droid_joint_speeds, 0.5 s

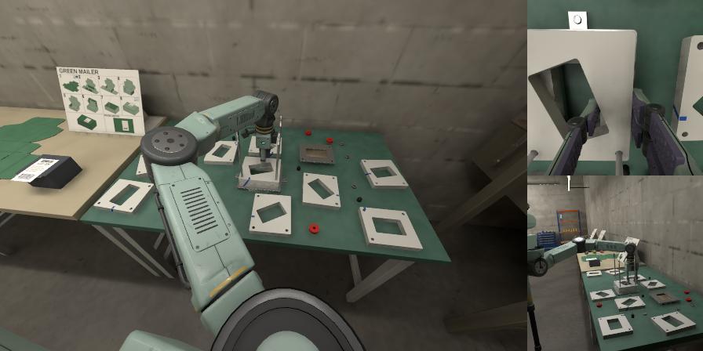R joints -56 103 100 77 75 84 -119, 803 189 53, 0 1 -100, 99 17 0, 36. Torso joints 598. Base. Camera 234 23 570, 67 20 -71, 28 -96 0

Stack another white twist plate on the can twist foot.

[0.00, 0.00, 0.00, 0.01, 0.00, -0.01, -0.01, 0.57, 0.000, 0.000, 0.000, 0.000]
